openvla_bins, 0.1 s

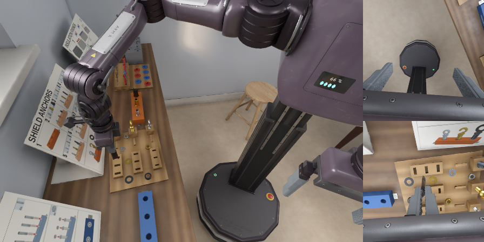R -243 95 662, -5 67 74, -22 -73 65, 6. L 259 149 347, -5 66 75, -92 -32 23, 110. Base. Camera 730, 5 -66 -75

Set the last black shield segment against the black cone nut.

128 111 136 128 132 132 0 128 128 128 128 128 128 255 128 128 128
